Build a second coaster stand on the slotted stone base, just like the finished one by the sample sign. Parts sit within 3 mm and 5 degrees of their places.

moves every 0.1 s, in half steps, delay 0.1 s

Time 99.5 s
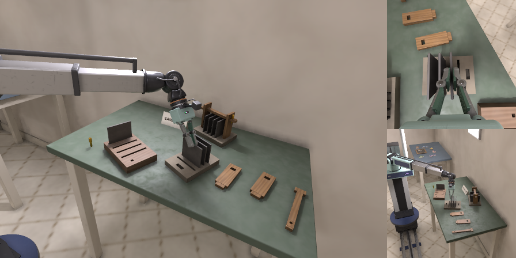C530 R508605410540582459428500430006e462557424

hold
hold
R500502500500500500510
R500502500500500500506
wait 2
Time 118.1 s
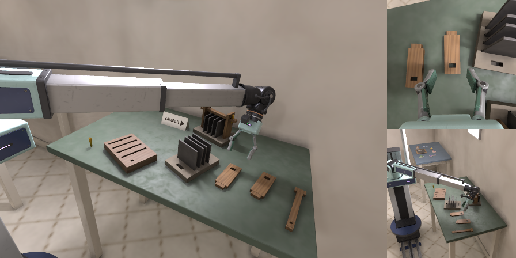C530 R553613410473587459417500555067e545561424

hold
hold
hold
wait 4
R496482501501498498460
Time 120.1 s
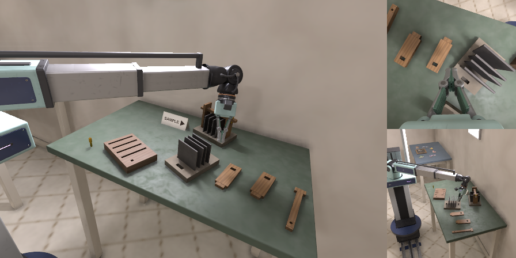C530 R534600412496591458400499507000e513548425

R439490508499450497500
R439490508497450497500
R436490510497450497500
R438490510495450496500
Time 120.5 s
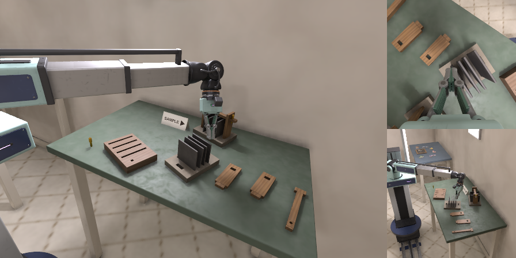C530 R523598414511591459403501476000e497547425

R439488508495450496500
R438490510492450498500
R439494508490452497500
R441502507490454497500
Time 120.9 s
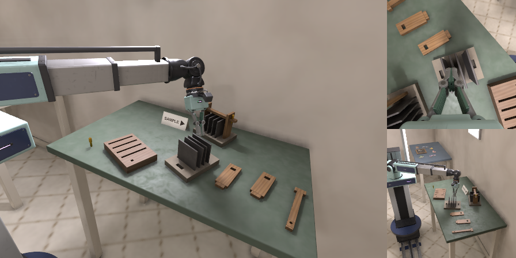C530 R513596415523589461413501450000e480546424

R447510509491458495500
R461516505492468498500
R474518504494480498500
R489516503
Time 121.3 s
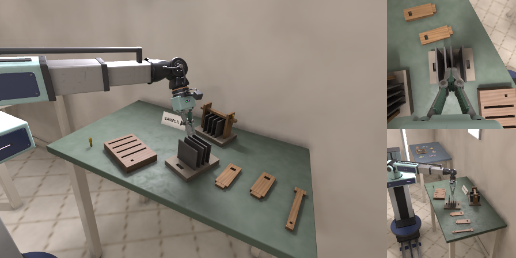C530 R505598416533587463426500433000e466548423

R496512501
hold
hold
hold
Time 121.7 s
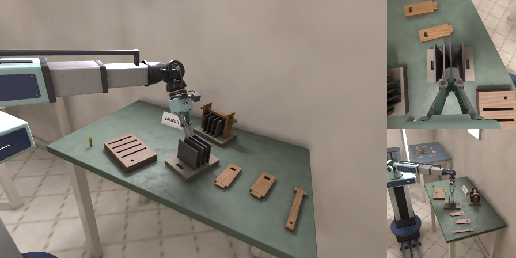C530 R504600416535586463428499431000e464550423

hold
R500502500502500501500
R501504498
R501506498
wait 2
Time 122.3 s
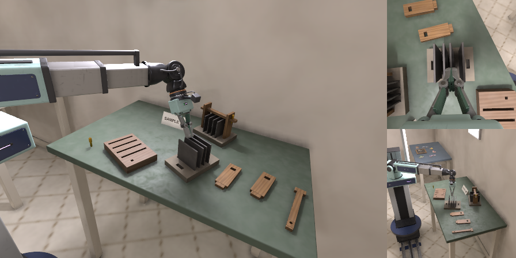C530 R504600416534587464428500431000e464550423

R500504500
hold
R500506500
R500506500
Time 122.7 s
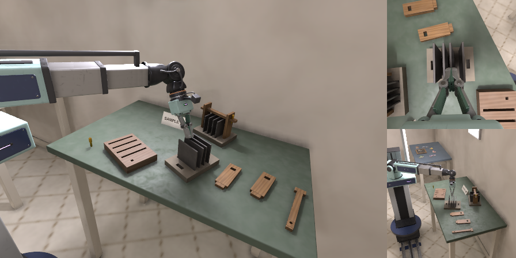C530 R504601416534587464428500431000e464551423

R500506500
R500506500
R500500500
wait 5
R498502499
hold
hold
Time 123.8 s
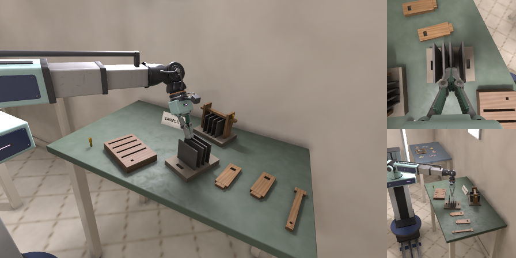C530 R504601416534587464428500431000e464551423

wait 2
R498502499
R497502497
R494502494
R492502493
R492504493
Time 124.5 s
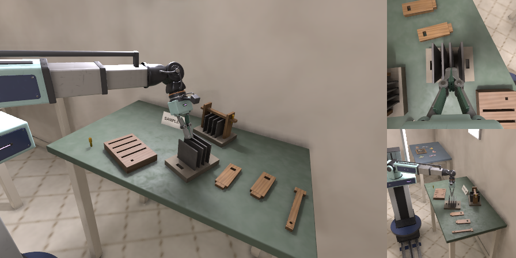C530 R504601416535587464428500431000e463551422

hold
hold
hold
hold
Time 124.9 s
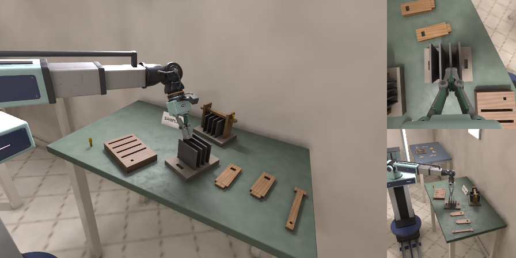C530 R503601415535587464428500431000e462551421

R500502500502498501500
hold
hold
R500502500500500500500
hold
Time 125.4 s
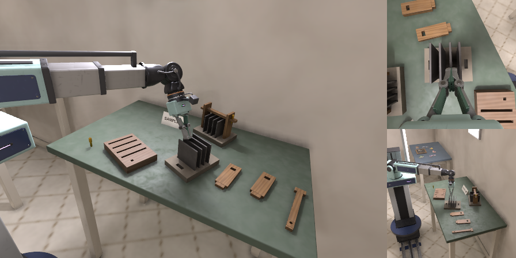C530 R503601415535587464428500430000e462551421

R500500500
hold
R500498500
R500494500
R500492500
R500492500
R500494500
